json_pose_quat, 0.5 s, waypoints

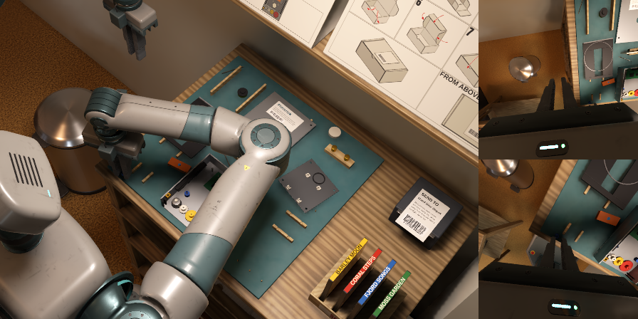R 349 153 42, 0 -1 -100, 39 -92 1, 15. L 557 301 186, 0 0 -100, 1 -100 0, 17. Base. Camera -27 -510 1331, 40 32 -86, 67 -74 3
{"right": {"position": [0.349, 0.153, 0.042], "rotation": [0.003, 0.980, 0.198, -0.001], "gripper": 0.015}, "left": {"position": [0.557, 0.301, 0.186], "rotation": [0.000, 1.000, 0.003, 0.001], "gripper": 0.017}, "base": [0.000, 0.000, 0.000]}

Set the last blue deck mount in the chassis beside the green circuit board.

{"right": {"position": [0.346, 0.158, 0.038], "rotation": [0.000, 0.980, 0.197, -0.001], "gripper": 0.022}, "left": {"position": [0.558, 0.300, 0.186]}}
